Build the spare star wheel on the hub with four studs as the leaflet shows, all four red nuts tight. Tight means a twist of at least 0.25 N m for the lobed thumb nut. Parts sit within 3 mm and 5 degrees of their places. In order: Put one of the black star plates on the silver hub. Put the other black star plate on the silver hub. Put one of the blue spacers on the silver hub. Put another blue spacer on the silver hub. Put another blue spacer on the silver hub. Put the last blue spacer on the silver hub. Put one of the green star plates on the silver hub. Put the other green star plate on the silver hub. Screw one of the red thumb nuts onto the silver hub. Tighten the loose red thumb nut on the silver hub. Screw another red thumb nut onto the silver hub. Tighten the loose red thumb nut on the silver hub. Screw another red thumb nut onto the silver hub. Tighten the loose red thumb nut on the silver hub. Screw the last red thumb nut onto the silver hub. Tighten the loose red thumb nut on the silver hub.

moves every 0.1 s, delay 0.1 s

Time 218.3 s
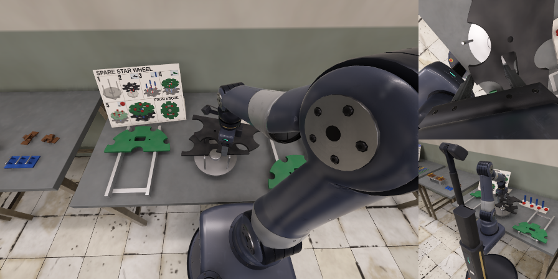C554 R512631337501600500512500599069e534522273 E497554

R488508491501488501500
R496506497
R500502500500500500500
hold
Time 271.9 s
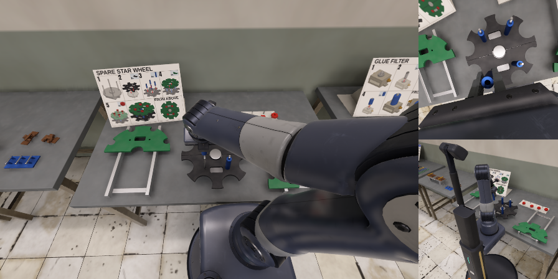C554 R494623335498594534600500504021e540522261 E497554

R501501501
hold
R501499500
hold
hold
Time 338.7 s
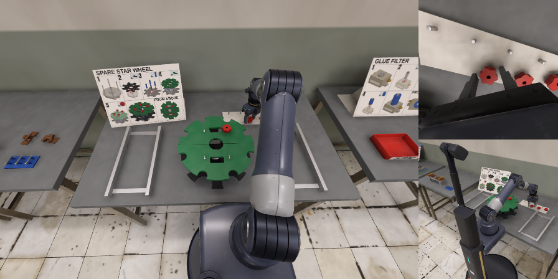C554 R555677415501600500582500558050e547571346 E497554

hold
R500499499500500500460
hold
hold
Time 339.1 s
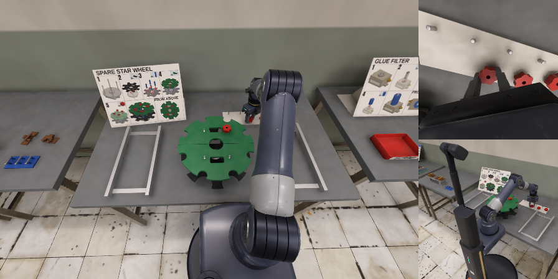C554 R556677415501600499582500558034e547571346 E497554

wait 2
R500489499
R499477498501499500500
R496463496500495500500
R491455493500489500500
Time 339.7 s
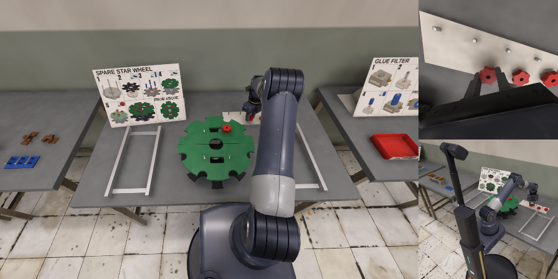C554 R555673414501600500581499558034e547568344 E497554

R485452487500481500500
R479455482499474500500
R473462478499467500500
R468468474500462501500
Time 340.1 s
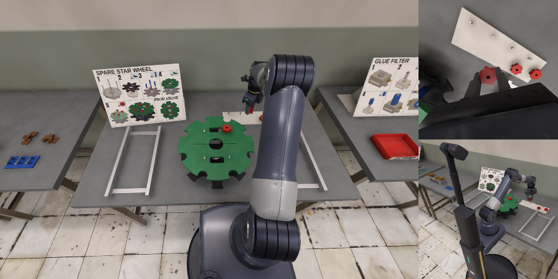C554 R549653409501600500563499578033e543554335 E497554

R467476473500460501500
R467480473499459500500
R468483473499460500500
R467484472500459500500
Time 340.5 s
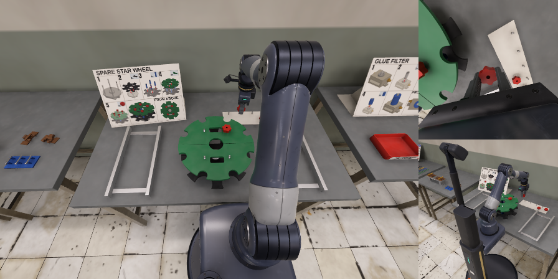C554 R533641396501600500499500600033e535541321 E497554

R467485473500459500500
R467485473499459500500
R468485473499460501500
R467484473500459501500
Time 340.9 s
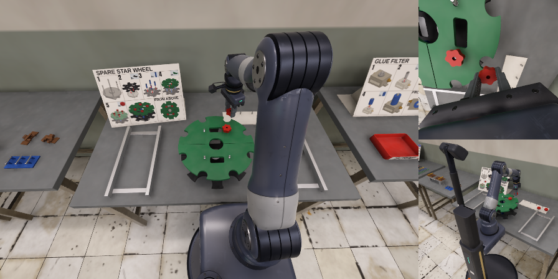C554 R520635386501600500447500585033e530535313 E497554

R468485473500460500500
R467486473499459500500
R468490474499460501500
R468495474500460501500
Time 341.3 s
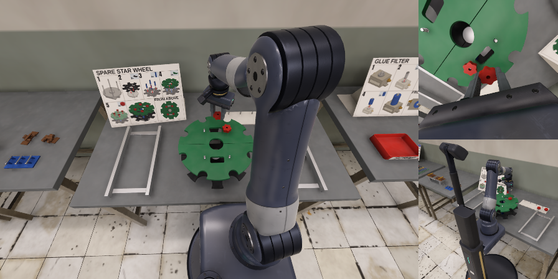C554 R506629374501600500408501538033e526530303 E497554

R474505478500468500500
R482513484500476500500
R491513492500487501500
R497508497
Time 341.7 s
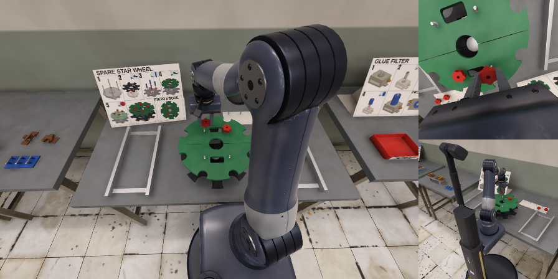C554 R494631365501600501401501489033e523529298 E497554

R500503499
R501501499500500500500
hold
hold
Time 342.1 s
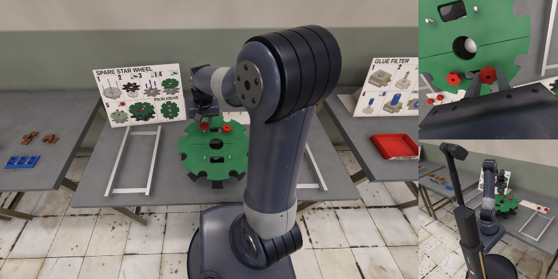C554 R493633364500600500401500486033e522529299 E497554

hold
R501499500
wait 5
R501505504
R501510508
R500510508
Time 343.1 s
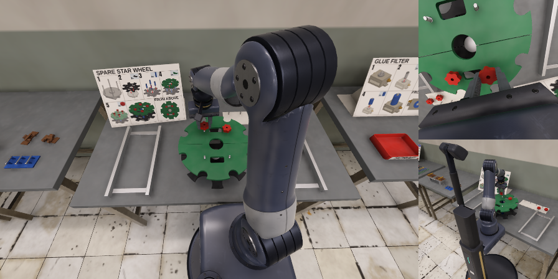C554 R493635366500600500401500486033e522531301 E497554

R500508504
R501507501
R501506499
R501505499
